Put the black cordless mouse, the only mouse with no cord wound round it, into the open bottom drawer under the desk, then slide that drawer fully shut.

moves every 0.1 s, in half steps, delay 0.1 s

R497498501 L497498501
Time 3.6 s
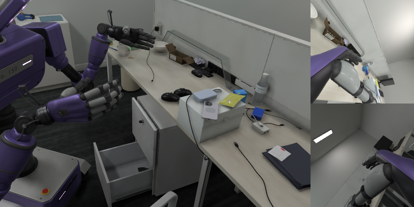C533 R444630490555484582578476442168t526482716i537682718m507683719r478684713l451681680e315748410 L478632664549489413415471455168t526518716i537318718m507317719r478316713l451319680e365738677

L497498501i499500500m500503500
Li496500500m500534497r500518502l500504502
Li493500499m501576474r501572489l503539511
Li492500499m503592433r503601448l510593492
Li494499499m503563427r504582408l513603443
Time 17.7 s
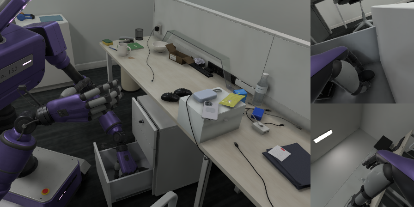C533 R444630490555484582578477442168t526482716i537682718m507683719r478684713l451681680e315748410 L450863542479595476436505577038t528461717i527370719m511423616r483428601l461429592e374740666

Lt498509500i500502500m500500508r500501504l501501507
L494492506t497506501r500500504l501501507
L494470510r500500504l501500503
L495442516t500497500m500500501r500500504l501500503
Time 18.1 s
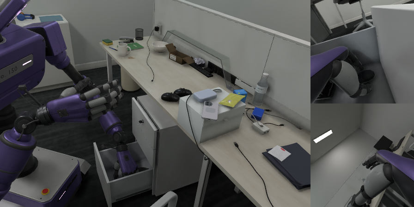C533 R444631490555484582578477442168t526482716i537682718m507683719r478684713l451681680e315748410 L450863542479595477436505577049t526472717i527370719m511424629r483430609l462431601e374740666

L495418520t501494500r500500504
L492406521500502500500t501494500r500500504
L486404519503504499500
L485400517
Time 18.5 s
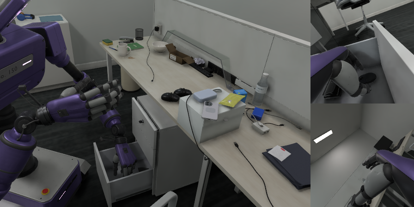C533 R444630490555484582578476442168t526481716i537682718m507683719r478684713l451681680e315748410 L449846546482595476436507576044t526468718i527370719m511424629r483430615l463432604e370735678

L483400513503504502500
L482400506504504500500
L478400498504506498500
L475400491506506494500
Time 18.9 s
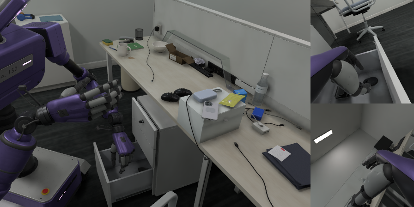C533 R444630490555484582578476442168t526482716i537682718m507683719r478684713l451681680e315748410 L446824550485597479436507577043t526466718i527370719m511424629r483430616l463432604e367729688

L471402482509506494500e508500495
L461410468511506490500e507512481
L452418456511508486500e510522469
L441428447512508484500e505532454
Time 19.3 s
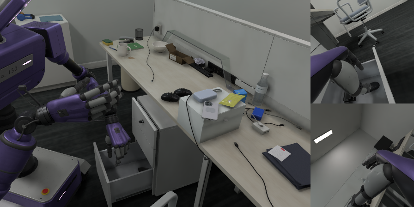C533 R444630490555484582578476442168t526481716i537682718m507683719r478684713l451681680e315748410 L440803546493598484438508578043t526466718i527370719m511424629r483430616l463432604e365729690

L431440441513508482500e499540441
L420454439515510479500e488546432
L411470438515510479500
L408488440516510477500
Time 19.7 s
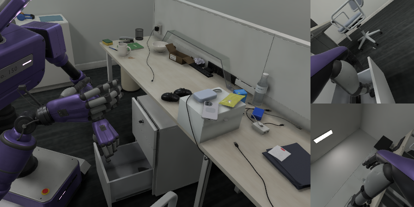C533 R444630490555484582578476442168t526482716i537682718m507683719r478684713l451681680e315748410 L427789535507599493443510581043t526466718i527370719m511424629r483430616l463432604e360737681

L408506443517510473500
L415524452518510471500
L429540463518510471500
L448556474517510473500
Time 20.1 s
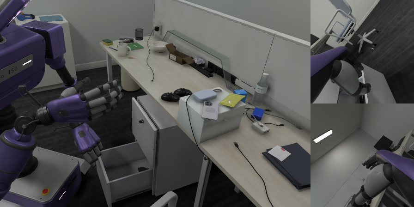C533 R444630490555484582578476443168t526481716i537682718m507683719r478684713l451681680e315747410 L410790524528596505449511585043t526466718i527370719m511424629r483430616l463432604e346748666

L465568485515510472500e473508483
L482576496515512472500e486502496
L499584506515512472500e495500504
L522580518513510475500e510496511
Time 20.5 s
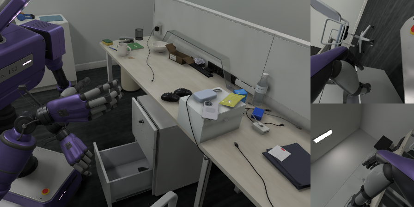C533 R444630490555484582578477443168t526482716i537682718m507683719r478684713l451681680e315747410 L403803521550585515456510589043t526466718i527370719m511424629r483430616l463432604e335751660

L542570526510508480500e525492516
L552548530506506487500
L549524528
L535506519500504500500
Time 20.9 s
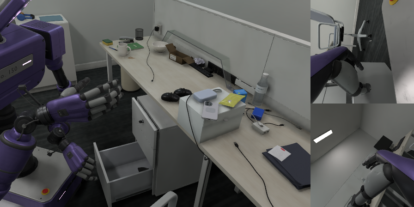C533 R444630490555484582578477442168t526482716i537682718m507683719r478684713l451681680e315747410 L412817526565574520461508592043t526466718i527370719m511424629r483430616l463432604e336750662

L516500508
L502500501
hold
hold
